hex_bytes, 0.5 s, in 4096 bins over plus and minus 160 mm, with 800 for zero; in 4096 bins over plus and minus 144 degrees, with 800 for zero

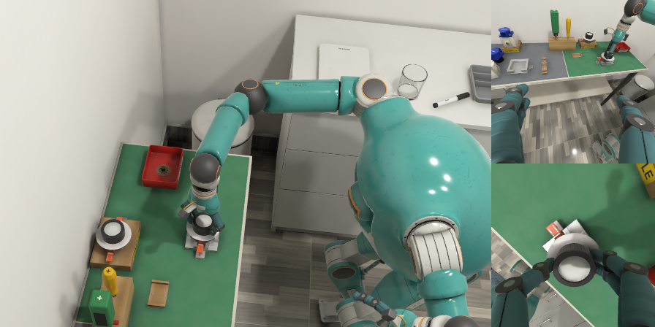R -20 1459 933, 0 100 -2, -77 1 64, 49, tips 0 -33 145, 12 32 146, -12 34 147. L 300 1271 569, -76 58 30, 33 -5 94, 126, tips 0 75 145, 12 -74 147, -12 -74 147. Base. Camera 2305, 5 79 62, 100 -6 0

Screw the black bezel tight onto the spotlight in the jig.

8008008008008008008718005C38D88009D68838009ED88F800800800800800800000800800800800800800800800800800800800
